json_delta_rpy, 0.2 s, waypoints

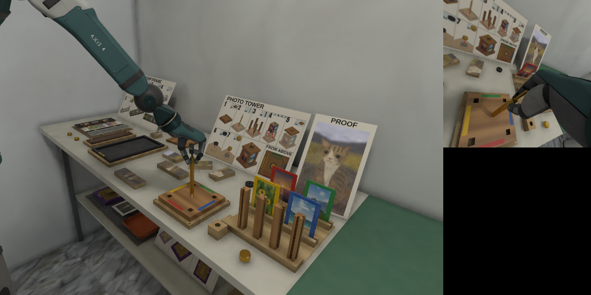R 115 -600 163, 10 -3 -99, -8 -100 2, 1, tips 15 35 124, 16 58 125, 7 45 62. Base. Camera -644 -469 535, 88 -26 -39, -26 -96 5

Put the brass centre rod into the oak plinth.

{"arm": {"position": {"x": -0.5, "y": -1.0, "z": -2.1}, "grip": 0.00, "thumb": {"thumb_x": 1.7, "thumb_y": 14.0, "thumb_z": -4.8}, "index": {"index_x": 2.4, "index_y": -14.6, "index_z": -5.8}, "middle": {"middle_x": 0.0, "middle_y": 0.0, "middle_z": -0.1}}, "base": {"forward": 0.2, "left": 0.0, "turn_left": 0.0}}
